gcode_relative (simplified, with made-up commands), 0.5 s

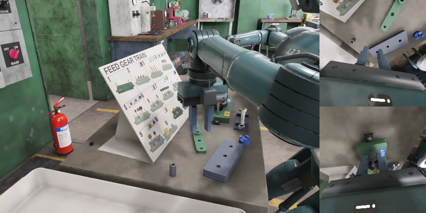R 314 -223 913, -1 37 -93, -100 -5 -1, 26. L 336 247 977, 0 0 -100, -84 -55 0, 29. Base. Camera 260 812 1274, 29 -88 -39, -95 -30 -2

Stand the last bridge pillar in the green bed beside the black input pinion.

T1 G91 G1 X10.4 Y-31.9 Z45.0 A-4.6 B0.1 C-7.3 S26.2
T2 G91 G1 X51.3 Y54.1 Z-43.8 A0.1 B-0.1 C15.7 S29.1
